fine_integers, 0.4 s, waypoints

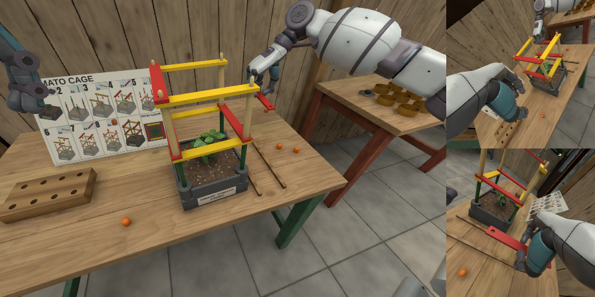R 689 -476 192, 1 3 -100, 25 97 3, 8, tips 24 37 133, 26 76 135, 9 56 79. L 520 77 395, 0 0 -100, -71 70 0, 36, tips 21 -30 153, 34 -86 154, 9 -86 155. Base. Head -32 43. Camera 248 -44 493, 62 -39 -68, -53 -85 0
68919,-47633,19249,4008,31124,456,842,2443,3699,13324,2649,7576,13490,878,5584,7897,51954,7665,39509,12118,-28957,5,3585,2132,-2980,15311,3408,-8584,15444,897,-8626,15481,0,0,0,-5635,7536

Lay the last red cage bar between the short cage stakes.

64766,-39595,33116,3531,31384,519,0,2538,4692,12961,2791,6618,13037,880,5595,7899,51952,7646,39509,12121,-28962,12,3604,2120,-3030,15312,3405,-8586,15442,895,-8623,15485,-2,-3,2,-5610,7531
